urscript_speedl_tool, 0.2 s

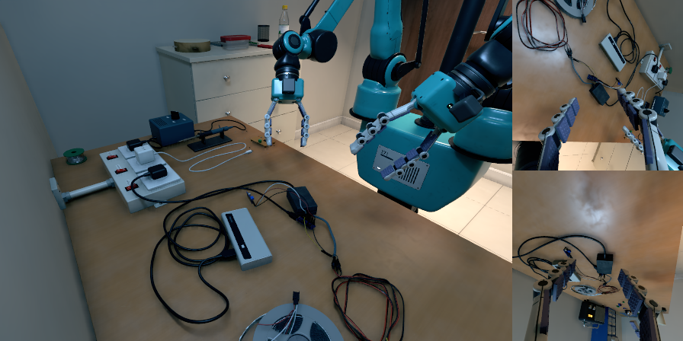R 84 311 651, -1 82 -57, 100 0 -2, 78. L 220 240 431, -57 81 11, -80 -58 14, 70. Camera 429, 1 53 85, 100 -1 0

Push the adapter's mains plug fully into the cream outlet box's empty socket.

speedl(in_tool([0.066, -0.092, -0.189, 0.25, -0.01, 0.37]), a=5) # right
rq_move(85) # right
speedl(in_tool([0.000, 0.000, -0.009, 0.00, 0.00, 0.00]), a=5) # left
rq_move(100) # left
